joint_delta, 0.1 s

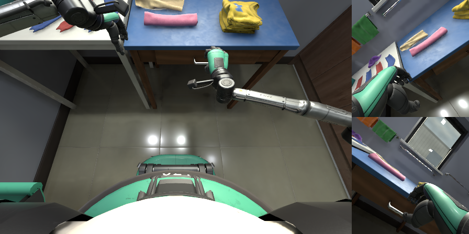R joints 59 51 -83 113 -28 -62 100, 584 -137 747, 62 2 -78, 78 -1 62, 31, tips 15 24 125, 21 69 125, 4 70 126, -12 70 122, -27 73 109. L joints 92 60 -85 111 51 -63 61, 587 197 834, 5 -5 -100, -100 0 -5, 56, tips 15 -11 124, 21 -82 125, 4 -82 125, -13 -83 122, -28 -85 109. Torso joints 164. Base. Head 0 56. Camera 163 0 1178, 35 0 -93, 0 -100 0

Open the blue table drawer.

R472483496441404513563499t499500499i500500500m500499499r500501500l500500500 L500500500500500500500499t500500499i500500500m500500500r500500500 E500499
